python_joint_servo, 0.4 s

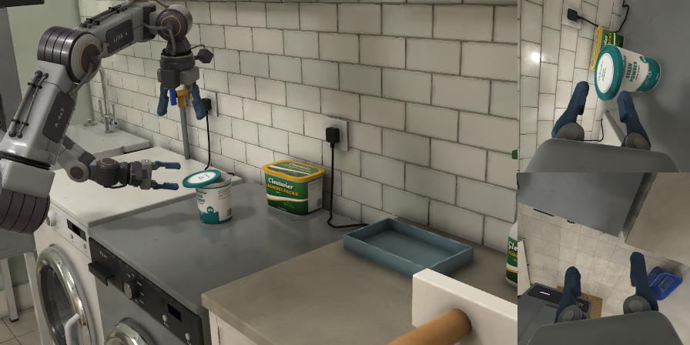R joints 152 -7 33 60 71 -85 105, 413 -94 404, 3 10 -99, 59 -80 -7, 72. L joints 105 51 24 94 -40 19 11, 550 279 144, 93 -32 -20, -19 6 -98, 42. Torso joints 515. Base. Camera -148 -1273 678, 50 81 -30, 84 -55 -6
right.servo_j([2.655, -0.130, 0.575, 1.042, 1.239, -1.481, 1.834])
right.gripper.move(0.072)
left.servo_j([1.838, 0.894, 0.415, 1.640, -0.702, 0.333, 0.191])
left.gripper.move(0.042)
torso.move(0.515)
base.move(0.000, 0.000, 0.000)

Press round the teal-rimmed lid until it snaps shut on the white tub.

right.servo_j([2.654, -0.128, 0.579, 1.045, 1.242, -1.476, 1.833])
left.servo_j([1.967, 0.891, 0.432, 1.674, -0.423, 0.294, 0.295])
